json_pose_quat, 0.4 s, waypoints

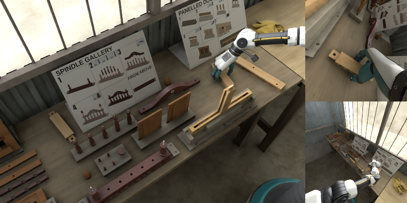R 259 -696 19, -12 0 -99, 99 6 -12, 49, tips 15 15 124, 23 79 125, 7 78 125, -10 40 66, -21 39 60. Base. Camera 875 20 1051, -19 -54 -82, -94 33 0
{"arm": {"position": [0.259, -0.696, 0.019], "rotation": [0.044, -0.683, -0.728, 0.044], "gripper": 0.049, "thumb": [0.015, 0.015, 0.124], "index": [0.023, 0.079, 0.125], "middle": [0.007, 0.078, 0.125], "ring": [-0.010, 0.040, 0.066], "little": [-0.021, 0.039, 0.060]}, "base": [0.000, 0.000, 0.000]}

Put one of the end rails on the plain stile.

{"arm": {"position": [0.259, -0.697, 0.019], "rotation": [0.043, -0.683, -0.728, 0.045], "gripper": 0.036, "thumb": [0.015, 0.021, 0.124], "index": [0.023, 0.071, 0.126], "middle": [0.007, 0.070, 0.125]}}
